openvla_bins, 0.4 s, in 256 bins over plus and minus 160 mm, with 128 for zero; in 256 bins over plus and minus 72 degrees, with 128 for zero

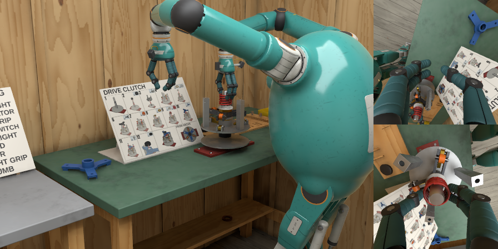R 155 -121 1878, 1 97 25, 45 22 -86, 45, tips 0 -31 145, 12 31 147, -12 31 146. L -84 -133 1597, 0 96 27, -88 -12 45, 19, tips 0 19 145, 12 -17 147, -12 -17 147. Base. Camera 604, -1 -96 -26

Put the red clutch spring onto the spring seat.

128 137 130 128 128 128 61 128 119 130 128 135 129 128 135 129 128 128 128 128 128 128 38 128 128 128 128 128 128 128 128 128 128 128 128
